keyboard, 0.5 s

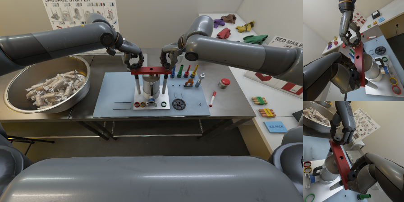R 84 383 451, 0 100 -2, -62 1 78, 28, tips 16 24 123, 25 68 125, 6 68 125, -13 40 62. L -85 383 449, -1 100 -1, -88 -1 -47, 28, tips 17 -23 123, 25 -67 125, 6 -68 124, -13 -40 63. Base. Head 0 58. Camera 654, 0 85 52, 100 0 0

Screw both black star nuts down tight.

R> w1 e56 x15 thumb -2 -11 2 index 1 7 1 middle 0 7 2 ring 0 0 -1 L> d1 s1 e55 x15 thumb -1 13 3 index 1 -9 3 middle 0 -6 2 ring 0 0 -2
